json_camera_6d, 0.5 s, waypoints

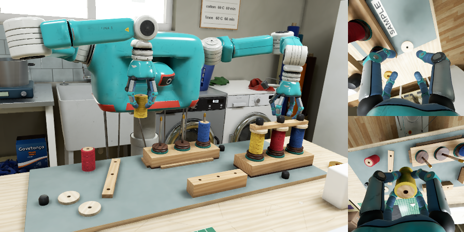R -98 -39 836, -6 96 28, 86 19 -47, 33, tips 0 -23 122, 22 0 123, 0 23 122, -24 0 122. L 402 -4 1025, -6 95 29, -69 -25 68, 60, tips 0 37 123, 37 0 123, 0 -36 123, -37 0 123. Base. Camera 422, 5 -96 -28
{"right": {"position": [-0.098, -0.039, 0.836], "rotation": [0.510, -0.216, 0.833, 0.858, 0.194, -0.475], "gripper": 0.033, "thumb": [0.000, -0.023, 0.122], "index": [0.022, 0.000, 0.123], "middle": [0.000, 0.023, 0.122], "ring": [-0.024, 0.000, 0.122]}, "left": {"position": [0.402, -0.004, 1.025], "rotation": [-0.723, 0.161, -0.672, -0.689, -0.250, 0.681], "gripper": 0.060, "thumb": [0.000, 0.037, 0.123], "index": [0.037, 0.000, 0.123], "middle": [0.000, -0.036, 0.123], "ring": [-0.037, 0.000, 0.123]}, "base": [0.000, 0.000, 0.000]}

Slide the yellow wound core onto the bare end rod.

{"right": {"position": [-0.034, -0.060, 0.847], "rotation": [0.509, -0.217, 0.833, 0.859, 0.194, -0.475], "gripper": 0.018, "thumb": [0.000, -0.009, 0.115], "index": [0.000, 0.000, 0.112], "middle": [0.000, 0.003, 0.112], "ring": [-0.003, 0.000, 0.112]}, "left": {"position": [0.402, -0.004, 1.026], "rotation": [-0.723, 0.160, -0.672, -0.689, -0.250, 0.681], "gripper": 0.060, "thumb": [0.000, 0.036, 0.124], "index": [0.036, 0.000, 0.123], "middle": [0.000, -0.037, 0.123], "ring": [-0.037, 0.000, 0.123]}, "base": [0.000, 0.000, 0.000]}
